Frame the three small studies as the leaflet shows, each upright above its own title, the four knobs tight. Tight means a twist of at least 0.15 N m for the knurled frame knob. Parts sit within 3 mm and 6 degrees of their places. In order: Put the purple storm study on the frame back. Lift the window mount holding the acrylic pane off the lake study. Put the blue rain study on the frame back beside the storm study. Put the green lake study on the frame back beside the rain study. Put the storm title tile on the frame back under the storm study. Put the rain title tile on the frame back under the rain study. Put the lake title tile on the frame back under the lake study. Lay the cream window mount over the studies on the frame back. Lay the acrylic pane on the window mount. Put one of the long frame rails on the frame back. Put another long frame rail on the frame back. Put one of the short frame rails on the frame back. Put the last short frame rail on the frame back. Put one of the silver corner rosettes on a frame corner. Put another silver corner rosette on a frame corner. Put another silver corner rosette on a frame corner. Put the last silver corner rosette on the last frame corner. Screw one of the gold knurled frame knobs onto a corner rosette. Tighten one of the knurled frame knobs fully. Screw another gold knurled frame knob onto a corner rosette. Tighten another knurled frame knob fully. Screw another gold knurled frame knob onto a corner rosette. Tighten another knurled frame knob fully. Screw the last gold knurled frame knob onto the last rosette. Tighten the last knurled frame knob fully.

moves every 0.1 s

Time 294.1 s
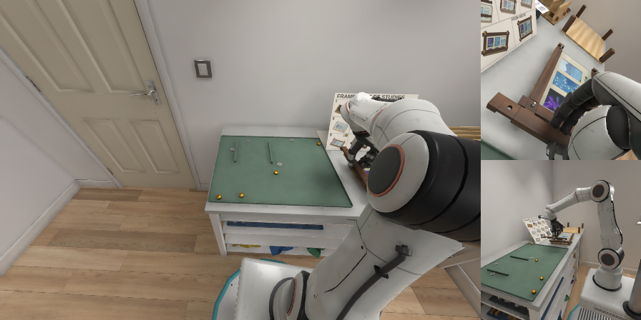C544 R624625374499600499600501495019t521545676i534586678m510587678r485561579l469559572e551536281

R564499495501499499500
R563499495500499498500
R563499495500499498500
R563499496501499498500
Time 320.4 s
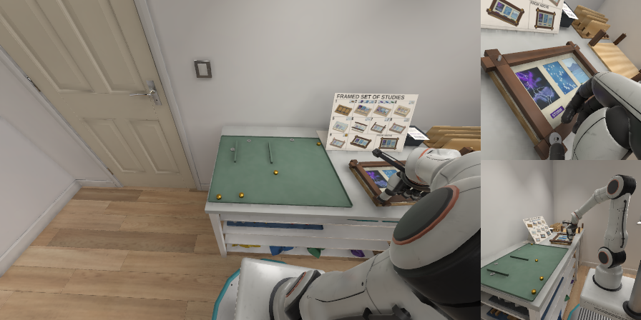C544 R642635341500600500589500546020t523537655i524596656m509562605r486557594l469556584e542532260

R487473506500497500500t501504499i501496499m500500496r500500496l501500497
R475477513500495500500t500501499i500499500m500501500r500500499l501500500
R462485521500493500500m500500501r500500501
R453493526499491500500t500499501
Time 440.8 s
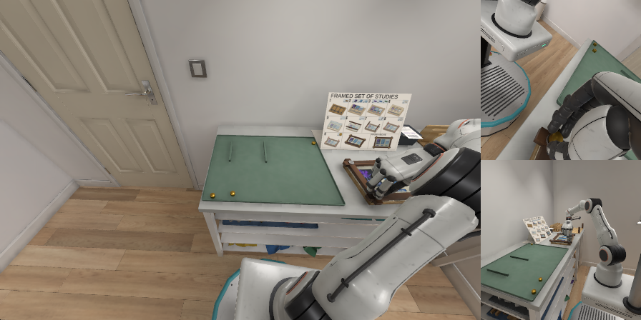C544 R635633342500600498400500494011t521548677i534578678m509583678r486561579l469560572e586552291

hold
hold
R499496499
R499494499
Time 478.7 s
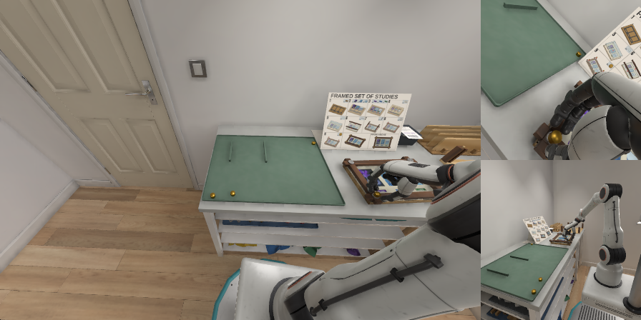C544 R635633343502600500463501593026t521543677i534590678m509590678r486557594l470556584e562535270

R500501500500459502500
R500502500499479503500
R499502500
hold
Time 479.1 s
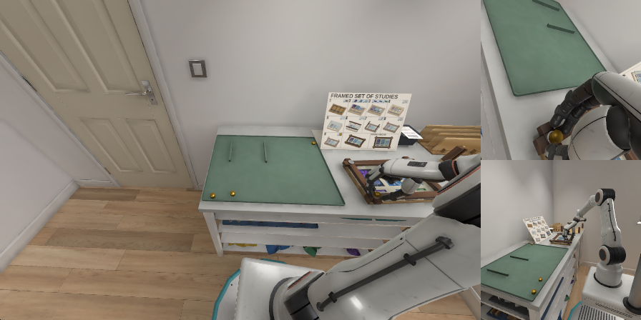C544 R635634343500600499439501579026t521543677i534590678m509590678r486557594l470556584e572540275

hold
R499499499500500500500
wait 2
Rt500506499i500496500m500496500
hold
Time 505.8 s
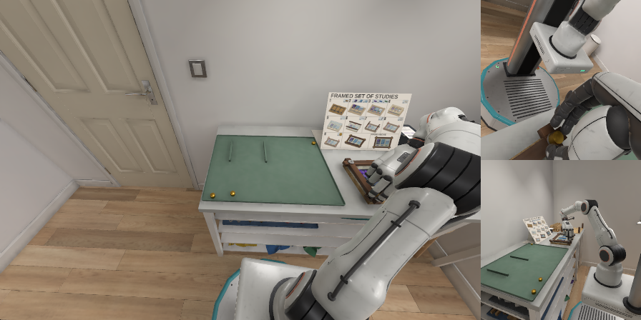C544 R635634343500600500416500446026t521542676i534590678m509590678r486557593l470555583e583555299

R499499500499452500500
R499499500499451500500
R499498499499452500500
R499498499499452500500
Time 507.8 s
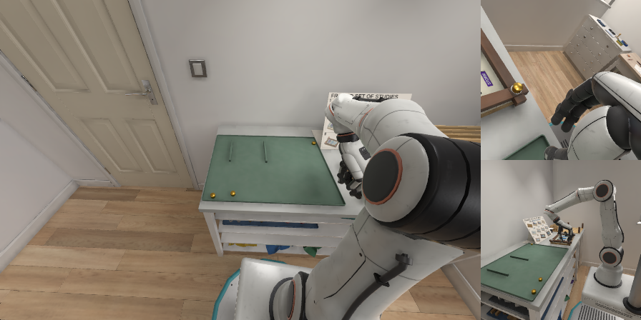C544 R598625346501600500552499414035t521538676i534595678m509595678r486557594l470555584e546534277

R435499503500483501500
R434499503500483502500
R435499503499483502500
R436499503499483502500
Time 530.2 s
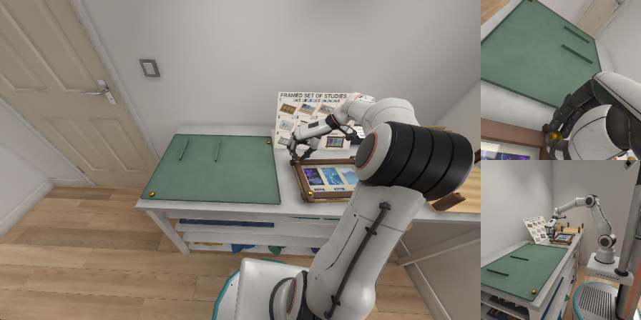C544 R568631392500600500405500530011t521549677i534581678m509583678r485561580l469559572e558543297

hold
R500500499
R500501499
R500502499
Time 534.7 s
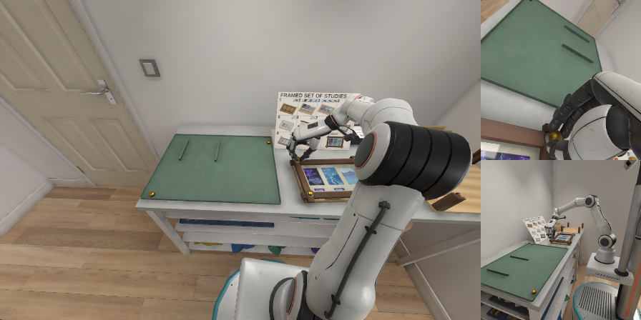C544 R567632392500600500405500530011t522549677i534581678m509583678r485561580l469559572e558543298

R500501499
hold
hold
hold
Rt501517495m500492497
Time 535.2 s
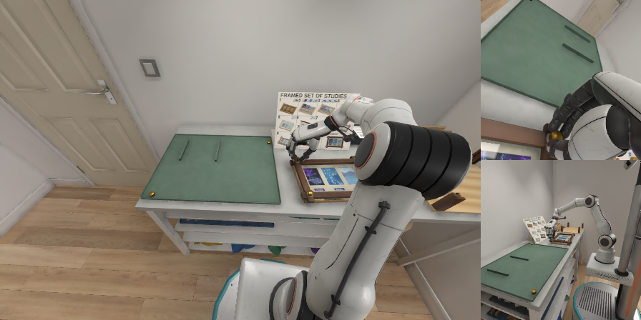C544 R567633392500600500405500530011t522550677i534581678m509583678r485561580l469559572e559543298

R500500499500504500500t501516495i499492497m500493497
R500500499500521500500t501515495
R500500499501539500500t501514496i498493498m500494498
R499499499501545499500t500513496i498494498m499493498
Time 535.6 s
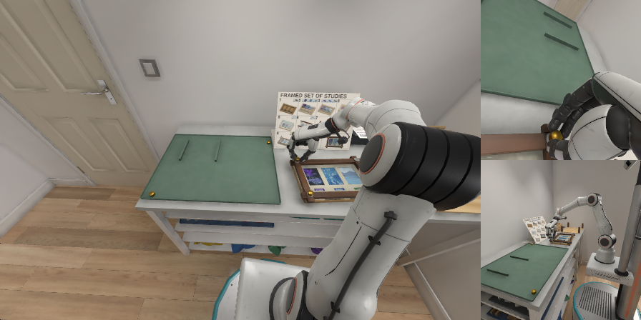C544 R567633392499600499418500557011t522549677i534581678m509583678r485561580l469559572e555539290

R499499499501543499500
R499499499502538499500m500494497
R499499499502532499500m500495498
R500499499501527499500
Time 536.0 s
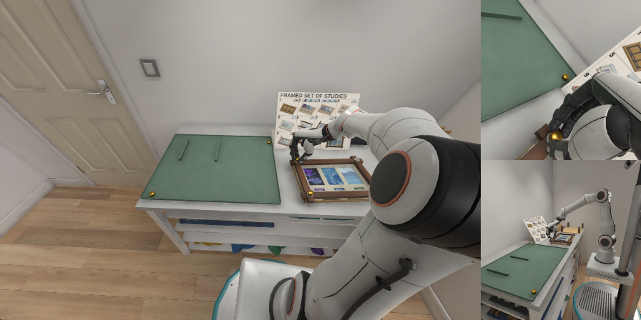C544 R567633392499600499462500593011t522549677i534581678m509583678r485561580l469559572e548534276

R499499500501525498500t501513497
R499499500501524498500
R500499500501522499500
R500499500500520499500
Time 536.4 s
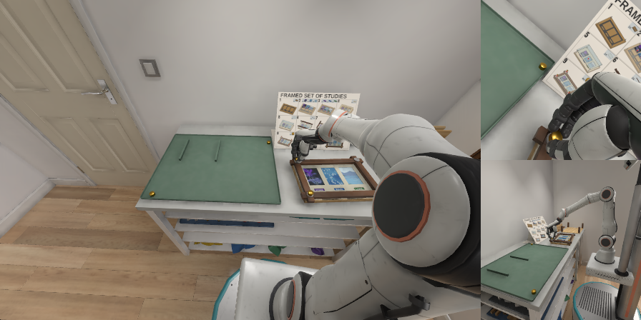C544 R567633392499600500498500600011t522549677i534581678m508583679r485561580l469559572e544533269

R499499500500519499500
R499499500500518499500
R499499500500518499500
R499499501500519499500
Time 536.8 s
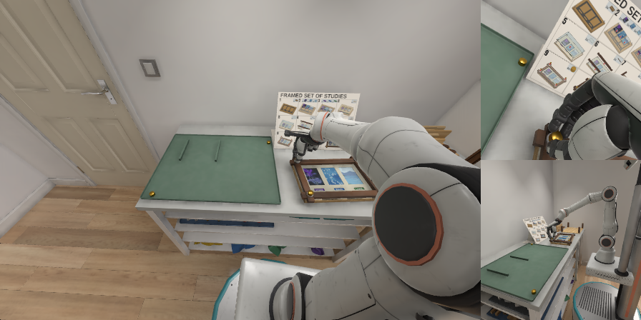C544 R567633392499600499523501597011t521549677i534581678m508583679r485561580l469559572e542532266

R499499501500520499500
R499499501500521499500
R499499501500521498500
R499499501500521498500
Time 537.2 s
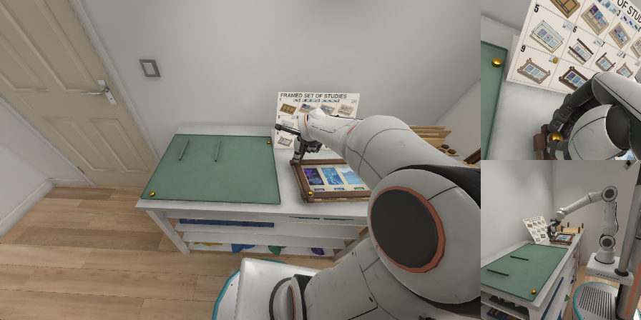C544 R567633393499600500555500584011t520549678i534580677m508583679r485561580l469559572e541532267

R500499501499525499500
R500499501499534499500
R500499502500542499500
R500499502500546499500
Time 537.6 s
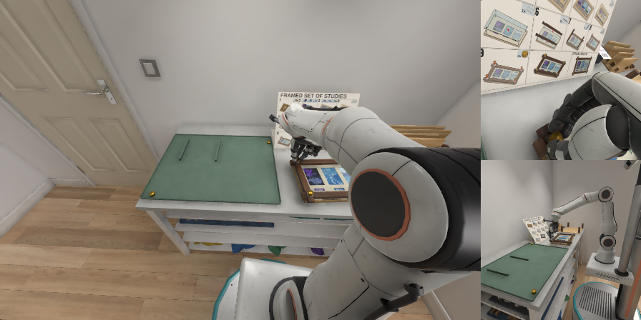C544 R567633393499600501588500547011t520549677i534580677m508583679r485561580l469559572e540534276

R501499502499547499500t504513496i499496499m500493497
R501499502498548499500
R501499501498549500500
R501500501499551500500
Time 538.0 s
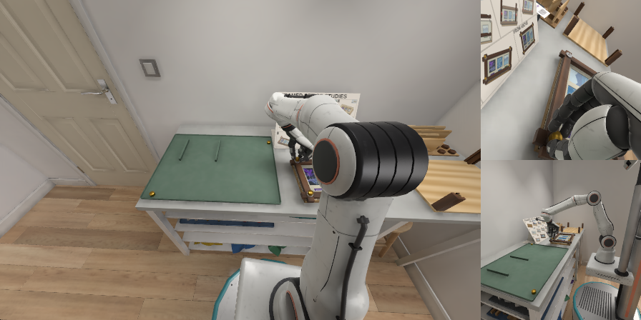C544 R567633393500600501599500486011t521549677i534580678m508584679r485561580l469559572e538541296

R502500500499551500500
R502500500498551500500
R502500499498552501500
R502501499499553501500
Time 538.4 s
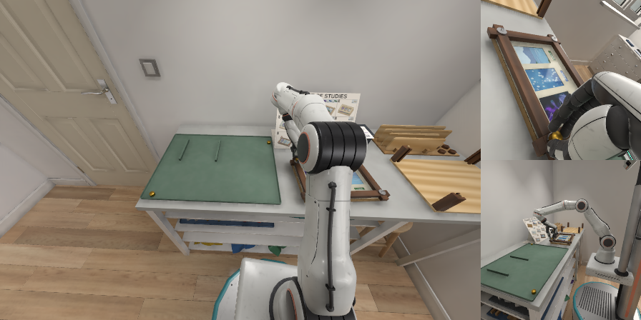C544 R567632393501600500554500416011t522550677i534581678m508584679r485561580l469559572e542554316

R502501498500554501500
R501501499500540501500
R501500499500518502500
hold
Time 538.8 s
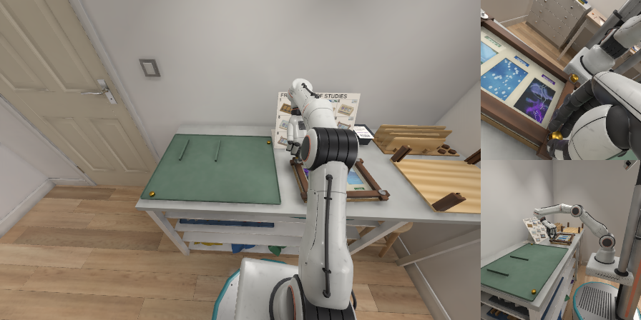C544 R568632393501600500500500400011t522550677i534581678m508584679r485561580l469559572e548563325

hold
hold
R500498499
R500496498
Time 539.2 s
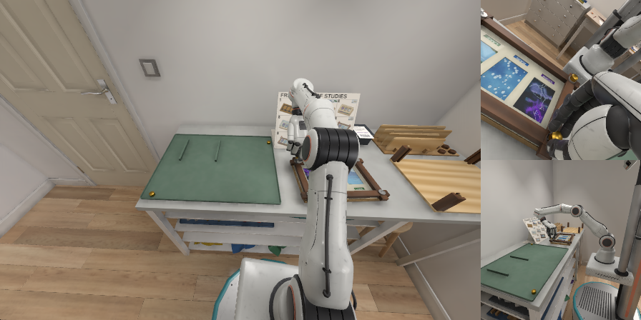C544 R567632393500600500501500400011t522550677i534581678m508584679r485561580l469559572e549563325

Rt501511497m500491496
hold
hold
Rt499503499i500501500m500496498r500500501l501500501
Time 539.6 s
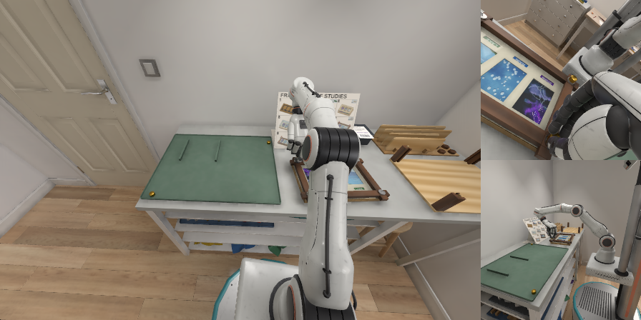C544 R567631393500600500501500400003t523554676i533577677m509581678r485561580l469559572e549562324

Rt498503499m500498499r500499502l501499502
Rt498499500i500505501m500500499r500498503l501498504
Rt498494500i501509501m500505500r500497505l501499504
Rt498489501i501511501m500508500r500498509l501498508
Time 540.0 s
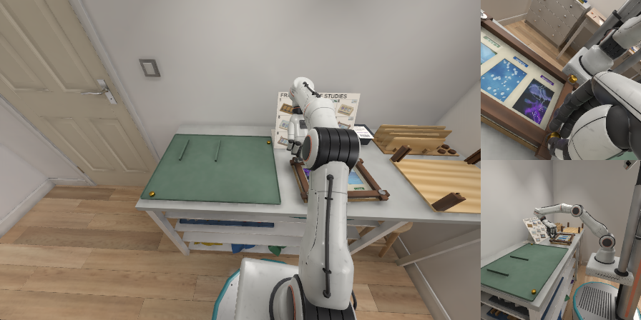C544 R568631393500600500501500400008t523553676i533582677m509582677r486559584l469557576e549562324

R500501499t498489501m500508501r500500506l500499506
Rr500501505l500500504
Rt500498500r500500503l500500503
hold
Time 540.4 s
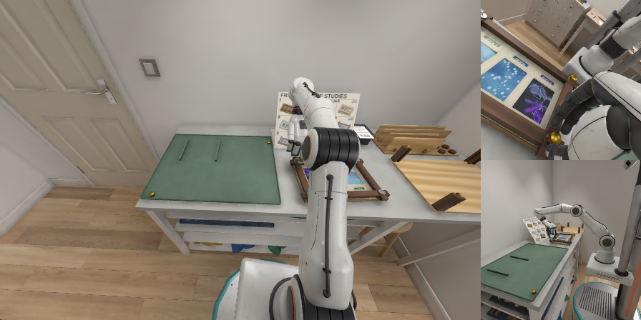C544 R567632393500600500501500400026t521543677i534590678m509590678r486558592l469556583e549562325

Rr500499502
R499502498l501499501
R498504498500496500500
R499503498500477500500
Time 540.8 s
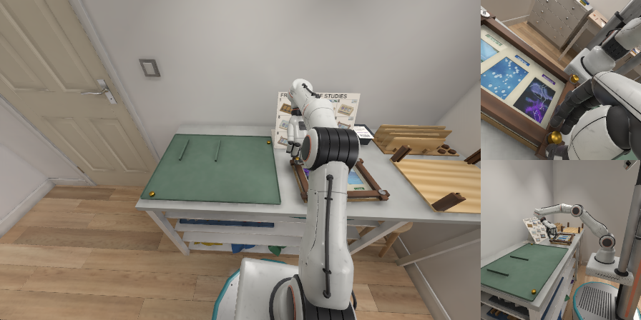C544 R567633393500600500507500400026t521543677i534590678m509590678r486557594l470555585e548562324

R500500499500457500500
R499497499500449500500
R499497500500449500500
R500498500501449500500
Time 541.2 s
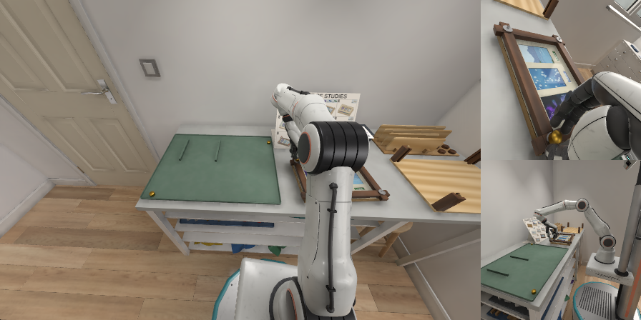C544 R567633393499600499573500432026t521543677i534590678m509590678r486557594l470555585e541551314

R500498499501448500500
R499497499501449500500
R499497499501450499500
R500497499501451500500
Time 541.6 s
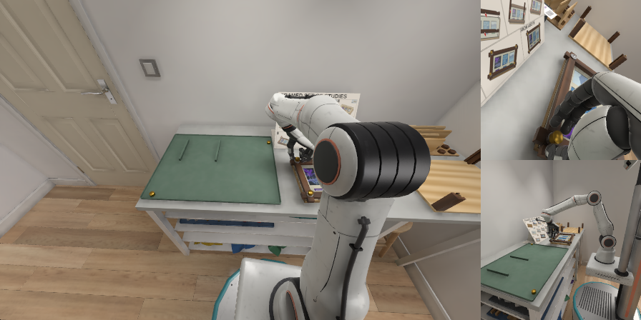C544 R567633393499600499600501501026t521543677i534590678m509590678r486557594l470555585e539539293

R500497498501451500500
R500498498502453500500
R500498498502458501500
R501498498501462501500
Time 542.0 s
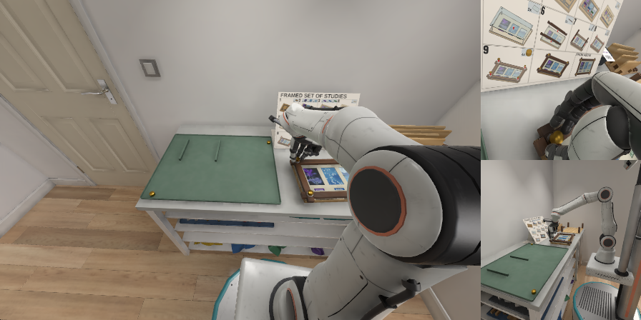C544 R567633393500600498577501564026t521543677i534590678m509590678r486557594l470555585e541533275

R501498498502467501500
R501498498502474501500
R502498499502479500500
R502498499501480500500
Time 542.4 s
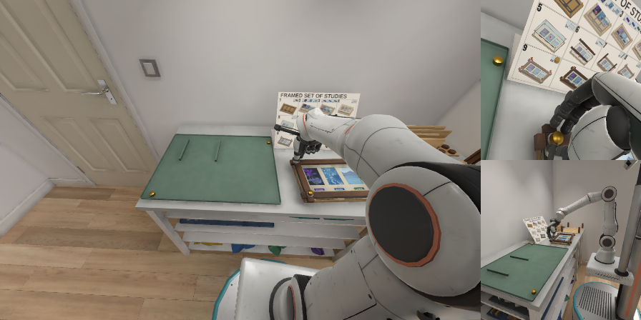C544 R567633393500600499547501588026t521543677i534590678m509590678r486557594l470555585e541532267

R501498499501480501500
R501499499501481501500
R502499499501481501500
R502499498500481501500
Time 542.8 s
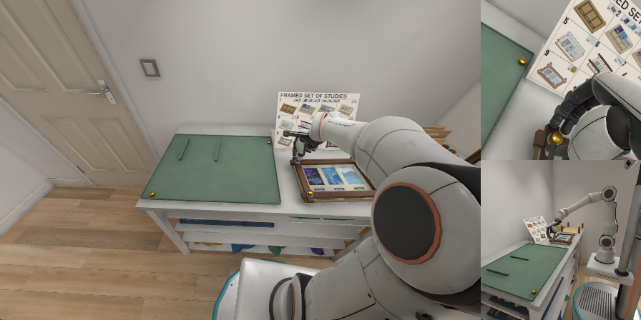C544 R567633393500600499519500598026t521543677i534590678m509590678r486557594l470555585e542532267

R502499499500481501500
R501500499500481501500
R501500499501481501500
R501499499500479501500
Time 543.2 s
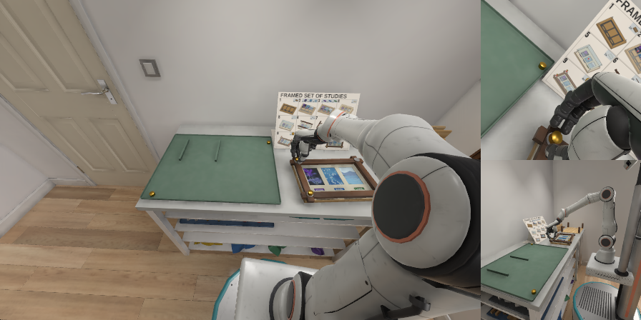C544 R567633393501600500490500600026t521543677i534590678m509590678r486557594l470555585e544533269

R501499499500476501500
R501499500500474502500
R501500500500473502500
R501500500500470502500
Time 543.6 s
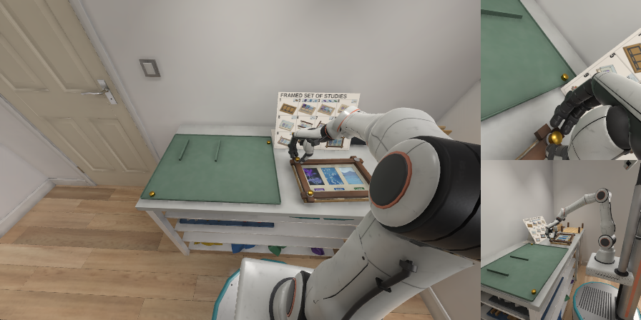C544 R567633393501600500457500590026t521543677i534590678m509590678r486557594l470555585e548534276

R501500499500464501500
R500500499499459501500
R500500499499454501500
R501500499498451502500
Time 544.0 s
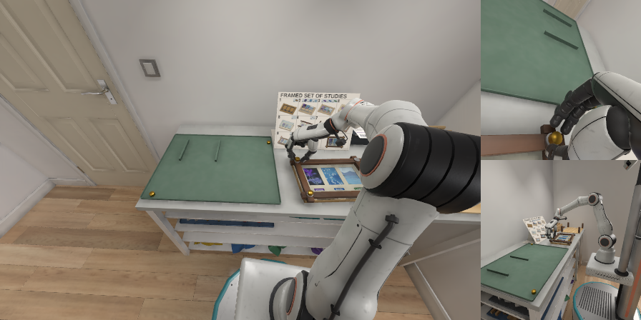C544 R567633393501600502413501550026t521543677i534590678m509590678r486557594l470555585e555540291

R501500499498451502500
R501500500498453501500
R500500500497464501500
R500500500497482501500
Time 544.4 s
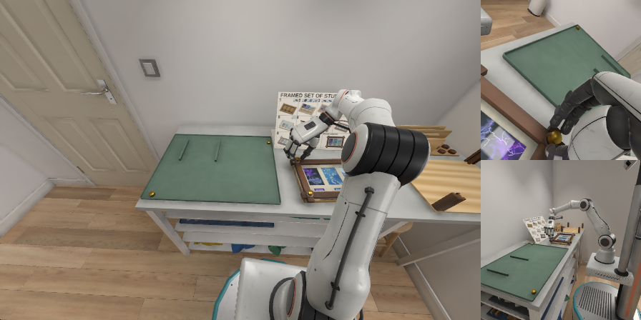C544 R567633393500600501401500483026t521543677i534590678m509590678r486557594l470555585e561550308

hold
hold
hold
Rt500505500i500495500m500495500
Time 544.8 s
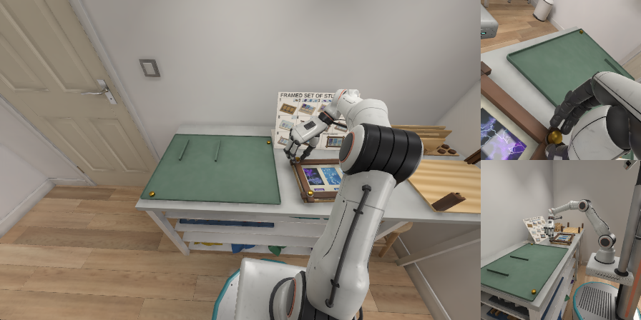C544 R567633393499600500402499482026t521543677i534590678m509590678r486557594l470555585e561552310

hold
Rt500505500i500495500m500494500
Rt500499500i500494500m500494500
R499499499t500499500m500494500
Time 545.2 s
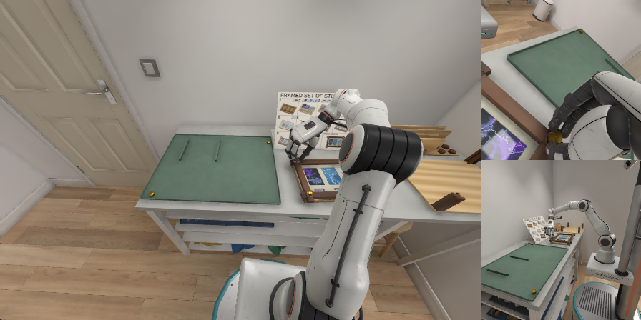C544 R567633393499600500402499482016t521545677i534583678m509583679r486557594l470555585e561552310

Ri500494500m500499500
Rt500503499i499499499m500498499
Rt501508498i499498499m500497498r500500498l500501498
Rt501510498i499497499m500496498r500500496l501500496
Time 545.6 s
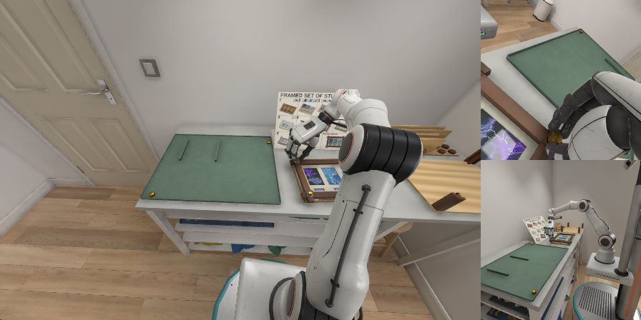C544 R567633393499600500402499482014t521546676i534581678m509582678r486557592l470556584e561552310

Ri499496499r500500496l501501496
R500499499500511499500m500496498r500500496l501501496
R500499499500529499500r500500496l501501496
R500499499501543500500t501509497r500501496
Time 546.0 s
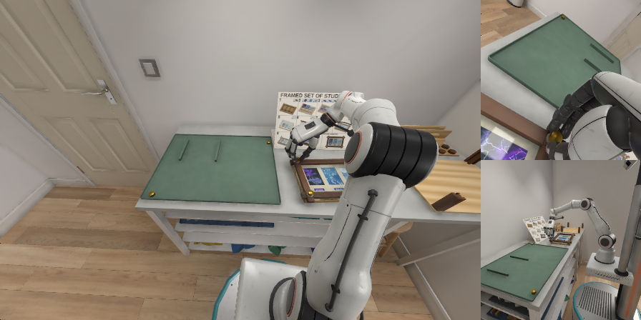C544 R567633393500600498401500510013t521547677i534581678m509581678r486557587l470557578e560549306

R500499498501549500500t501510497i499495498m500495498r500501496l500501497
R500498498502550499500t501512497r500501496l500501497
R500498499502548499500t501511497m500494498r500501496l500501497
R500498498502545499500r500501497l500501497
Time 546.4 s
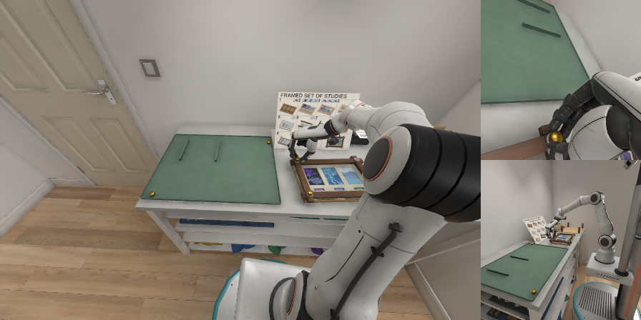C544 R567633393499600497432501573012t521547676i534580678m509581678r486558582l470558574e554538288

R500498498503539499500t502511497r499501497
R499498499503533498500
R499498499502529498500r499502499l500501499
R499498499501527498500
